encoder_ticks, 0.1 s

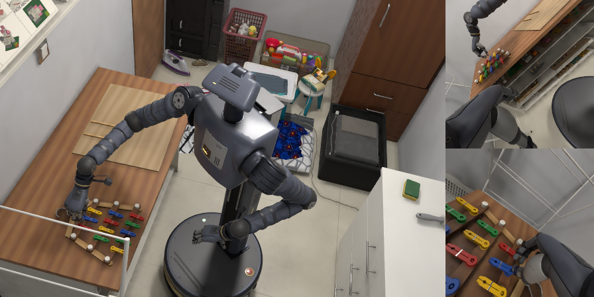R joints 24 41 -30 93 51 -59 -9, 560 -249 64, 0 0 -100, 85 53 0, 8, tips 15 35 124, 24 59 126, 6 58 125, -10 40 67, -21 39 60. L joints -45 10 -2 140 35 -71 -55, 199 137 35, 0 0 -100, -50 86 0, 96, tips 15 12 123, 21 -106 124, 4 -106 125, -13 -107 122, -28 -104 102. Torso joints 732. Base. Camera 870 747 1622, -49 -46 -74, -77 63 11
2323,2509,1705,3105,2630,1382,1951,8,15,35,124,24,59,126,6,58,125,-10,40,67,-21,39,60,1532,2163,2025,3638,2449,1240,1424,96,15,12,123,21,-106,124,4,-106,125,-13,-107,122,-28,-104,102,732,0,0,2048

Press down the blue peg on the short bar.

2307,2529,1718,3110,2653,1394,1936,0,15,39,124,24,53,126,6,53,125,-10,40,67,-21,39,60,1532,2163,2025,3638,2450,1240,1424,96,15,12,123,21,-106,124,4,-106,125,-13,-107,122,-28,-104,102,732,0,0,2048
